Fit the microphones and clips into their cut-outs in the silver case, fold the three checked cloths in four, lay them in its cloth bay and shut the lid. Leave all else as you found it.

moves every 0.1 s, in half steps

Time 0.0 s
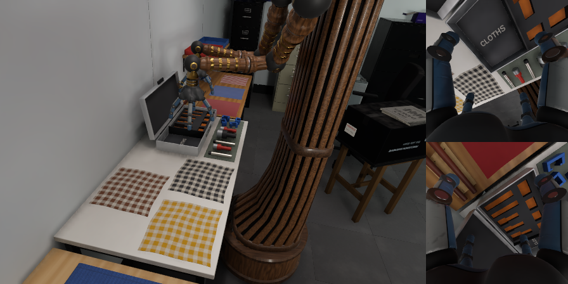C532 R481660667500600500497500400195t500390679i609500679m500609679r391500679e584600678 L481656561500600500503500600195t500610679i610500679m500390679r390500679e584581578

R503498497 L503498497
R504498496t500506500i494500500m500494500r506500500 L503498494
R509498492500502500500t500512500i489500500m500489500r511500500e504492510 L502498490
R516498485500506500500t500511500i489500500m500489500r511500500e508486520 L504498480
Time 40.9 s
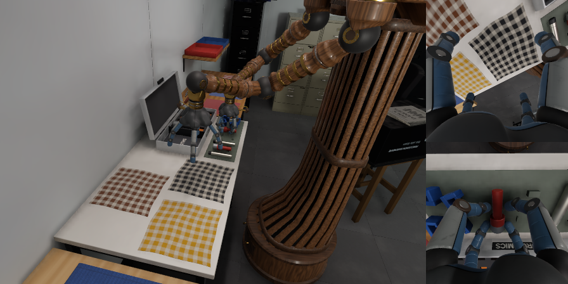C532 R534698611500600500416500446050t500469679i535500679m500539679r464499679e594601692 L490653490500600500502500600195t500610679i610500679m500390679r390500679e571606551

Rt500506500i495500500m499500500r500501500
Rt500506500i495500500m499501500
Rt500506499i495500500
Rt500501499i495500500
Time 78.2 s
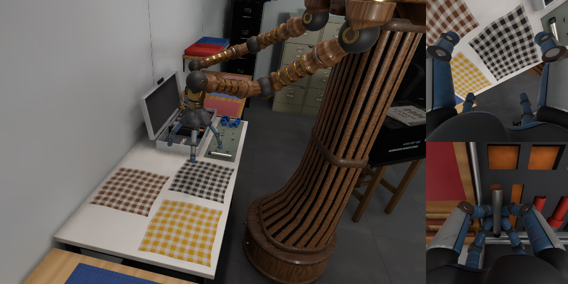C532 R478688662500600500417500445028t500476678i523502678m502523678r477499678e573585691 L490653490500600500502500600195t500610679i610500679m500390679r390500679e571606551

R504504496
R506506497499500499500
R504508499
R501508499
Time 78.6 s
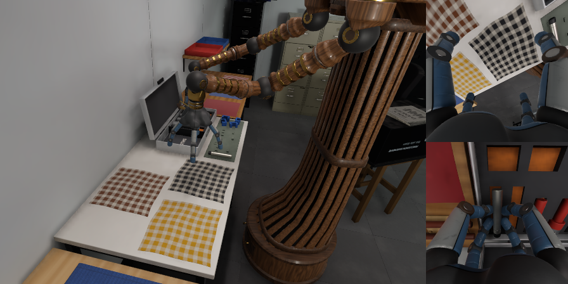C532 R478690662500600499417500445028t500476678i523502678m502523678r477499678e573586691 L490653490500600500502500600195t500610679i610500679m500390679r390500679e571606551

R501504499
R503500497
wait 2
R503500500
hold
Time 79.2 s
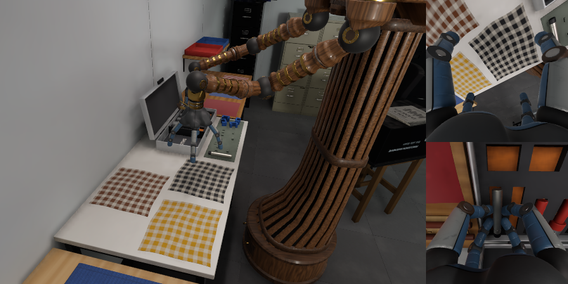C532 R478690662500600500417500445028t500476678i523502678m502523678r477499678e573586690 L490653490500600500502500600195t500610679i610500679m500390679r390500679e571606551

R503496497500500500500
hold
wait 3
R501498499t501506497i495496497m496494497r505504497
Rt500501499i499499499m499499499r501501499
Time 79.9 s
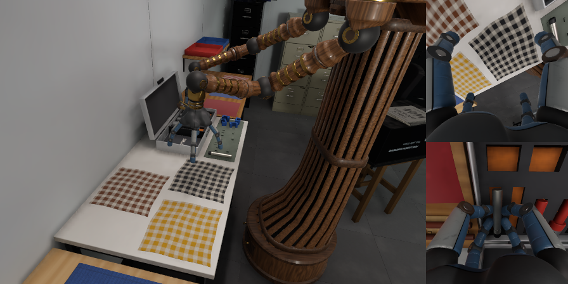C532 R478690662500600500417500445028t500476678i523502678m502523678r477499678e573586690 L490653490500600500502500600195t500610679i610500679m500390679r390500679e571606551

Rt500499500i501500500m500501500r499500500
Rt500498500i501499500m499501500r498500500
Rt500498500i502499500m499502500r497501500
Rt500497500i502499500m499502500r496501500
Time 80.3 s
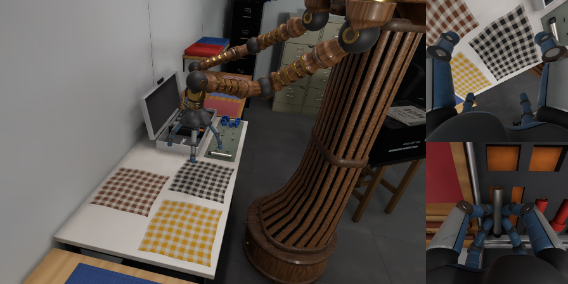C532 R478690662500600500417500445032t500474678i525503678m503526678r476498677e573586690 L490653490500600500502500600195t500610679i610500679m500390679r390500679e571606551

Rt500495500i505499500m499505500r493501501
Ri505498501m498505501r491501502
Rr490501503
Rr490501503
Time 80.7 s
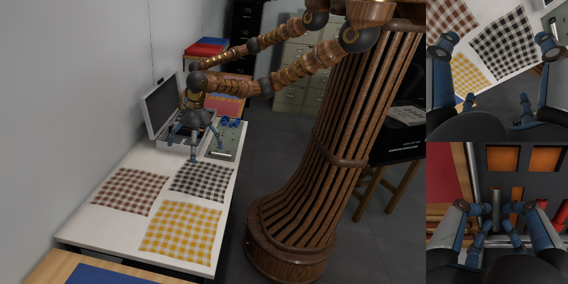C532 R478690662500600500417500445041t500469678i530501678m501530678r472500677e573586690 L490653490500600500502500600195t500610679i610500679m500390679r390500679e571606551

Ri502499500m499501500r491500503
Rm499501500r491500503
Ri501499500r491499503
hold
Rr491498503
hold
hold
Rr491497503
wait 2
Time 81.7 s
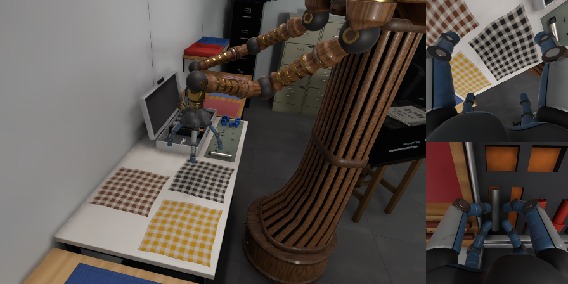C532 R478690661500600500417500445043t500469678i532500679m500531679r469501678e573586690 L490653490500600500502500600195t500610679i610500679m500390679r390500679e571606551

R503492503t500495500i504500500m500505500r486496503 L502500496e491490503
R503480503t500494500i505500500r485496503 L500500492e487484507
R503462500r486496502 L499502484e483482505
R504448493 L499504479e480482502
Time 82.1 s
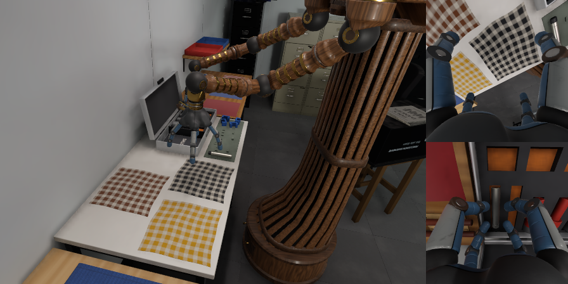C532 R478686661500600500417500445052t500464678i536500679m500536679r458500680e574584692 L490654488500600500502500600195t500610679i610500679m500390679r390500679e569604552

R512442472m500501500r497498500 L498504474e476474503
R519448447r506502498 L495504472e472470502
R527468429r509502498 L495504469e475480493
R530486420 L495506469e481494485
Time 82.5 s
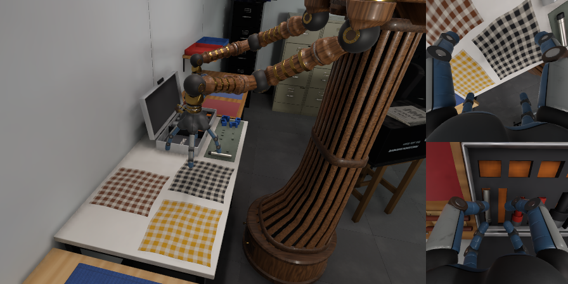C532 R482676652500600500417500445054t500463678i537500679m500536679r459499679e575581694 L489655483500600500502500600195t500610679i610500679m500390679r390500679e564599553

R533496418 L497506470e484500482
R531498419 L495506472
R533498420r501501500 L495506472
R533498420e484514477 L497506470
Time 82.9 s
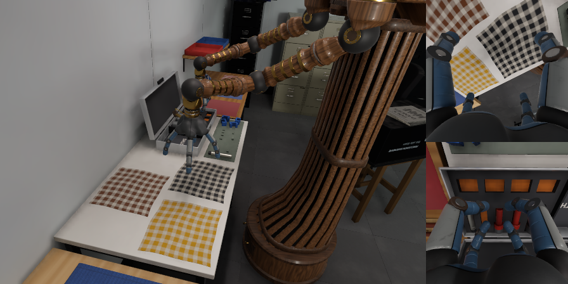C532 R488675634500600500417500445054t500463678i537500679m500536679r462500679e574585691 L487656476500600500502500600195t500610679i610500679m500390679r390500679e561599549

R533500418e480512475 L497506470
R533500418e480516472 L495506469
R531498419e480518470 L495506469
R530496420e478516468 L497506470
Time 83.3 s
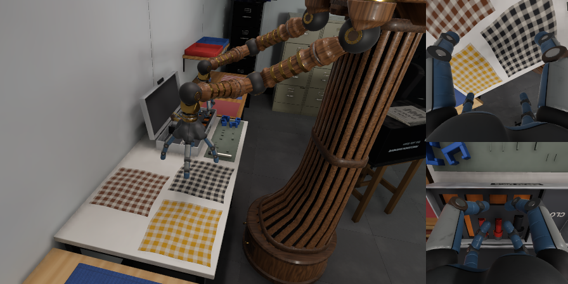C532 R495676616500600500416500445054t500463678i537500679m500536679r463500679e570588687 L486658470500600500502500600195t500610679i610500679m500390679r390500679e558599544

R533498418e477516467 L497506473
R534500419e476516465 L497506470
R531498419 L497504470
R531498419 L497504470
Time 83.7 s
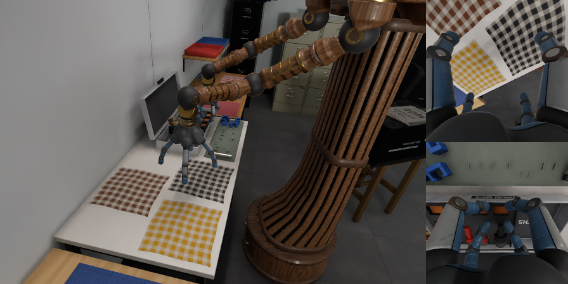C532 R501675599500600500417500445054t500463678i537500679m500536679r463500679e566591680 L485659464500600500502500600195t500610679i610500679m500390679r390500679e555599540

R531498419 L495506474
R531498419 L497504479
R533498420e472514452 L499502484
R534498419e471510451 L500500489
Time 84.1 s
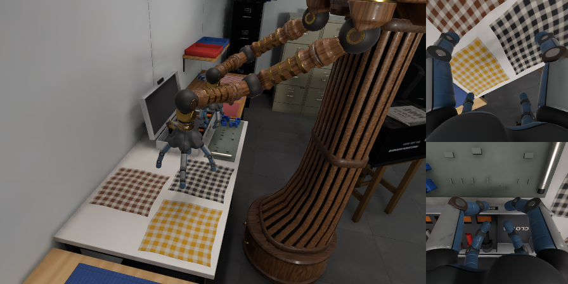C532 R508675581500600500416500445054t500463678i537500679m500536679r463500679e561595670 L483661459500600500502500600195t500610679i610500679m500390679r390500679e553599536

R531498419 L502500493
R531498419
R533500420
R533500420e477512443
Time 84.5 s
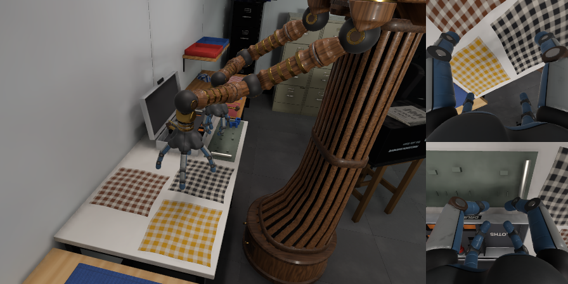C532 R515675563500600500417500445054t500463678i537500679m500536679r463500679e556599658 L483661459500600500502500600195t500610679i610500679m500390679r390500679e553599536

R531500422e477510440
R530506423e482512440
R528528433e492518445
R523548448e500522453
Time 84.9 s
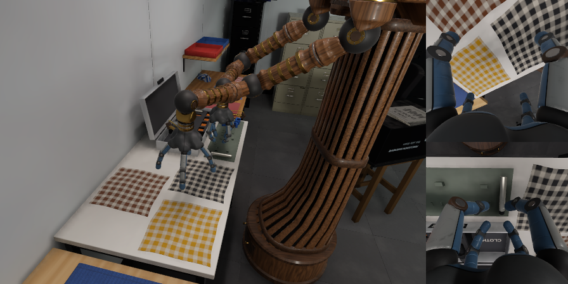C532 R521678547500600500417501445054t500463678i537500679m500536679r463500679e552602645 L483661458500600500502500600195t500610679i610500679m500390679r390500679e553599536

R514556474e508522471
R506554492e512520486
R503540500e510514493
R503526500e507510496
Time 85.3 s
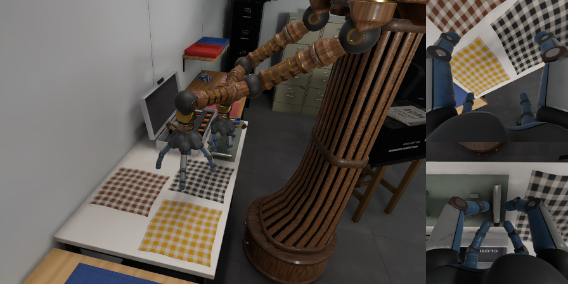C532 R522690543500600500417501445054t500463678i537500679m500536679r463500679e554606641 L483661458500600500502500600195t500610679i610500679m500390679r390500679e553599536

R501512501e504504499
hold
hold
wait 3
R501500501 L503496503
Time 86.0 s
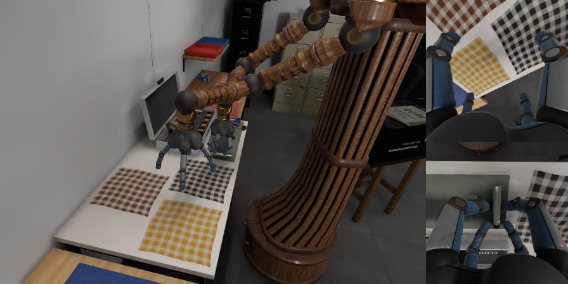C532 R522691543500600500417500445054t500463678i537500679m500536679r463500679e555607641 L483661458500600500502500600195t500610679i610500679m500390679r390500679e553599536

hold
hold
hold
R501502501
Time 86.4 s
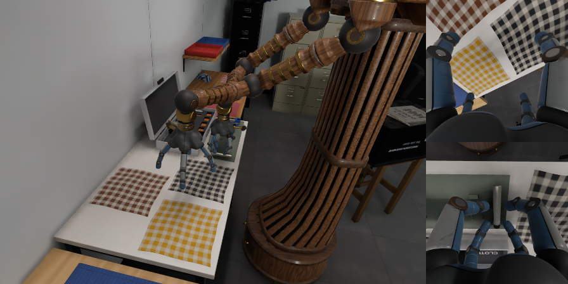C532 R522692543500600500417500445054t500463678i537500679m500536679r463500679e555607641 L483661459500600500502500600195t500610679i610500679m500390679r390500679e553599536

R501508501500502500500
R503516500
R504522502
R503526503
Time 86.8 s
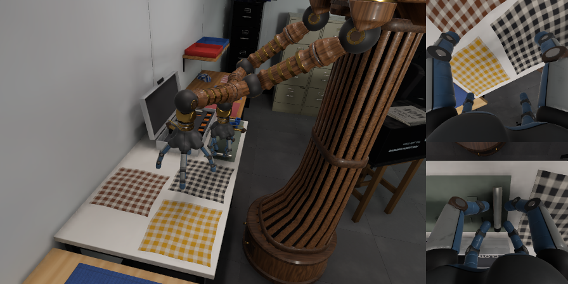C532 R522696543500600500416500446054t500463678i537500679m500536679r463500679e556608640 L483661459500600500502500600195t500610679i610500679m500390679r390500679e553599536

R501524501
R503518500
R503510500
R501504499
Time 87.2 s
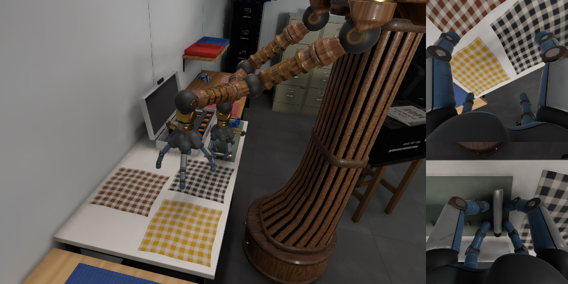C532 R522700543500600500416500446054t500463678i537500679m500536679r463500679e557610640 L483661459500600500502500600195t500610679i610500679m500390679r390500679e553599536

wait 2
Rt500502500i498500500m500498500r503500500
Rt500504500i496500500m500496500r505500500
Ri496500500m500496500
Rt500504500i496500500m500495500r506500499
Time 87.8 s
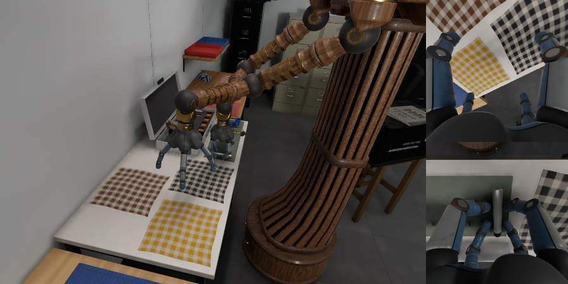C532 R522700543500600500416500446047t500467678i533500679m500533679r467500679e557610639 L483661459500600500502500600195t500610679i610500679m500390679r390500679e553599536

Rt500504500i495500500m500495500r506500499
Rm500495500r505500500
Rt500504500i495500500m500495500r504500500
Rt500504500i495500500m500495500r504500500
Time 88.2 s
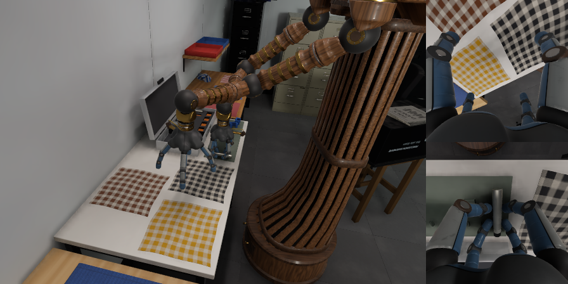C532 R522700543500600500416500446037t500471678i528500679m500528679r472500679e557610639 L483661459500600500502500600195t500610679i610500679m500390679r390500679e553599536

Rt500504501i495500500m500495500r505500500
Rt500504501i499500500m500499500
Rt500501499i497500498m500496498r502500499
Rt500503497i493499496m500492496r506501496
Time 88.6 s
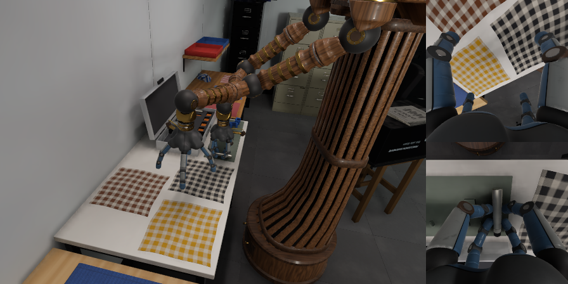C532 R522700543500600500416500446034t500474679i527501679m500527679r475499679e557610640 L483661459500600500502500600195t500610679i610500679m500390679r390500679e553599536

Rt500506496i488499495m500487494r510501495
Rt500507496i489499495m499487494r510501495
Rm498490496
Ri492497496m496492496r508503496
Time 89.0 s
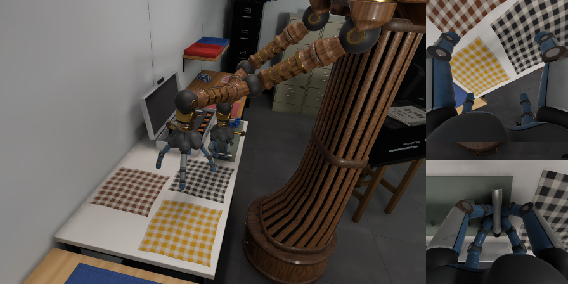C532 R522700543500600500416500446028t500475677i523502677m503523678r477498677e557610639 L483661459500600500502500600195t500610679i610500679m500390679r390500679e553599536

Ri492496496
Ri492495496m495492496
hold
hold
Ri492494496m494493496r508504496
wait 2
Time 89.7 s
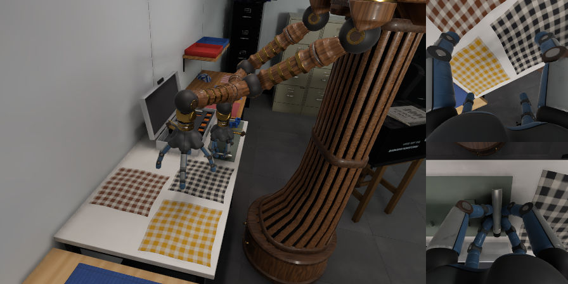C532 R522700543500600500416500446029t500475677i523502677m502523677r477498677e557610639 L483661459500600500502500600195t500610679i610500679m500390679r390500679e553599536

Ri493493497m494493497r509505496
hold
hold
R501488501
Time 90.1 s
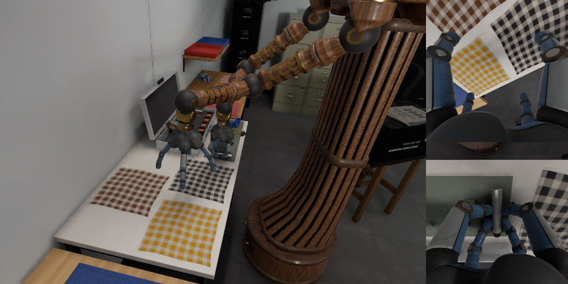C532 R522700543500600500416500446029t500475677i523502678m502523678r477498678e557610639 L483661459500600500502500600195t500610679i610500679m500390679r390500679e553599536

R501478501t500507497i493492497m492493497e490488504
R503462500e486484505
R503448500e486484505
R503436500i493492496r509506495e484482509
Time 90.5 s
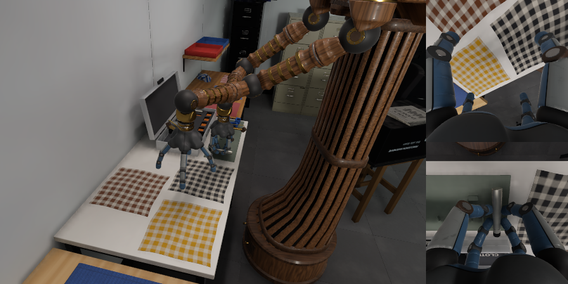C532 R522694543500600500416500446029t500475678i523502678m501523678r476498678e555607641 L483661459500600500502500600195t500610679i610500679m500390679r390500679e553599536

R500428506e483476511
R494430520e485474519
R486440535e490476531
R478462553e500480541
